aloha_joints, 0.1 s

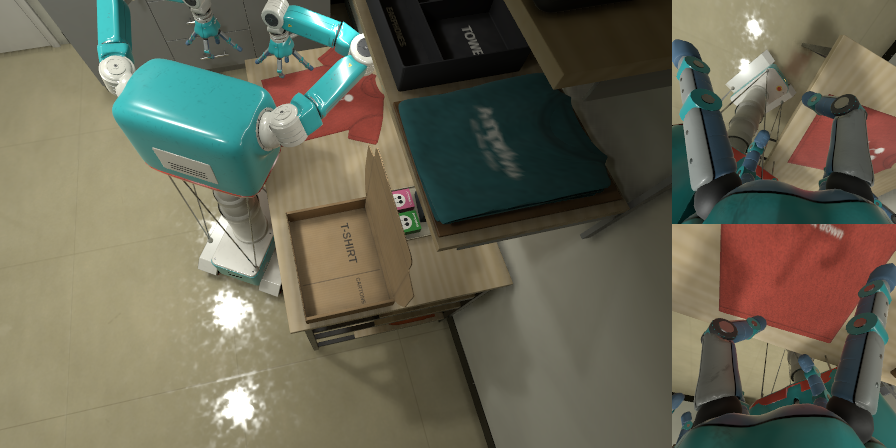R joints 91 50 -57 121 -75 101 82, 350 -130 189, 0 0 -100, -98 -17 0, 55, tips 0 -34 123, 94 0 110, 0 34 123, -94 0 110. L joints 97 54 -65 122 -72 95 101, 349 136 189, 0 0 -100, 98 18 0, 55, tips 0 34 123, 94 0 110, 0 -34 123, -94 0 110. Torso joints 361. Base. Camera -570 -634 1226, 37 13 -92, 33 -95 0
[1.689, 0.941, -1.126, 2.129, -1.264, 1.651, 1.756, 0.43, 0.000, 0.034, 0.123, 0.094, 0.000, 0.110, 0.000, -0.034, 0.123, -0.094, 0.000, 0.110, 1.591, 0.873, -1.003, 2.111, -1.305, 1.756, 1.438, 0.43, 0.000, -0.034, 0.123, 0.094, 0.000, 0.110, 0.000, 0.034, 0.123, -0.094, 0.000, 0.110, 0.361, 0.000, 0.000, 0.000]

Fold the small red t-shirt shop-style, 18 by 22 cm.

[1.690, 0.934, -1.129, 2.124, -1.266, 1.650, 1.758, 0.44, 0.000, 0.035, 0.123, 0.097, 0.000, 0.107, 0.000, -0.034, 0.123, -0.097, 0.000, 0.107, 1.586, 0.879, -1.004, 2.107, -1.308, 1.756, 1.425, 0.44, 0.000, -0.034, 0.123, 0.097, 0.000, 0.107, 0.000, 0.034, 0.123, -0.097, 0.000, 0.107, 0.361, 0.001, 0.000, -0.005]
